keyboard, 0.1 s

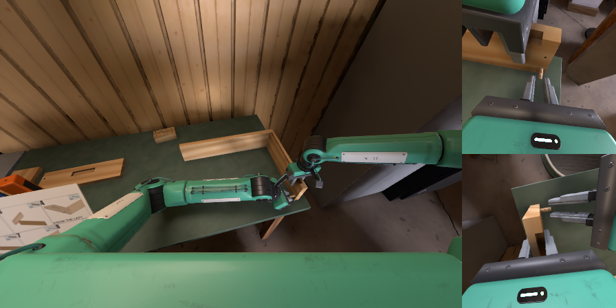R 274 592 337, 0 100 0, -97 0 -23, 22. L 240 628 285, 68 72 18, 24 1 -97, 18. Base. Head 0 50. Camera 1459, 0 77 64, 100 0 0

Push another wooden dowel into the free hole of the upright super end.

R> x22 L> a3 r1 s1
